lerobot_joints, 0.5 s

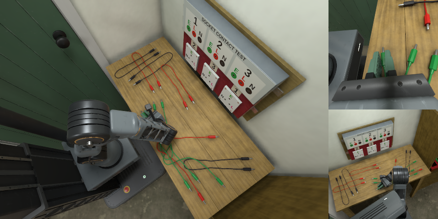R joints 24 18 135 48 76 23, 321 31 784, -13 86 -50, 99 15 0, 11. Torso joints 314. Base. Camera 294 -270 1541, 15 33 -93, 82 -56 -7
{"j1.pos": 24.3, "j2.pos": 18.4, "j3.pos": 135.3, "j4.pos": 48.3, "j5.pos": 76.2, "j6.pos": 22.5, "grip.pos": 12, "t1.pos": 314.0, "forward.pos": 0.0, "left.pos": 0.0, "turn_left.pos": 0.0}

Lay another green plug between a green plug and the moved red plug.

{"j1.pos": 24.3, "j2.pos": 18.4, "j3.pos": 135.3, "j4.pos": 48.3, "j5.pos": 76.2, "j6.pos": 22.5, "grip.pos": 28, "t1.pos": 314.0, "forward.pos": 0.0, "left.pos": 0.0, "turn_left.pos": 0.0}
